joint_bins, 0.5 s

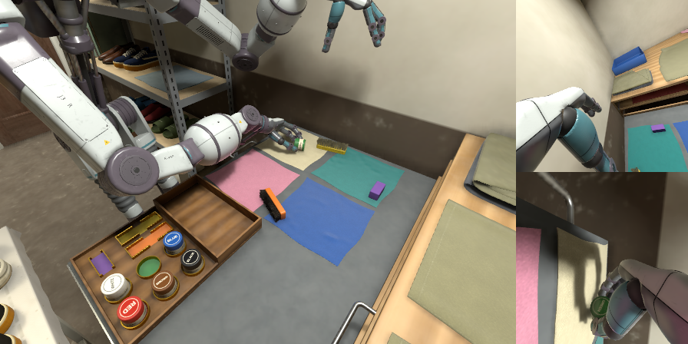R joints 47 -1 -86 84 -13 -37 -15, 490 419 29, 80 19 -57, -23 97 1, 45, tips 21 22 154, 30 88 155, 6 88 155. L joints 35 44 5 125 32 -96 29, 634 427 420, 17 4 -98, -96 -22 -18, 119, tips 21 14 152, 30 -130 154, 6 -130 154. Torso joints 528. Base. Camera 804 -412 606, -39 66 -64, 87 50 -2

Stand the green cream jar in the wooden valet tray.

128 128 128 128 128 128 128 58 130 145 125 128 122 126 128 121 127 128 128 128 128 128 128 128 255 128 128 128 128 128 128 128 128 128 128 128 128 128
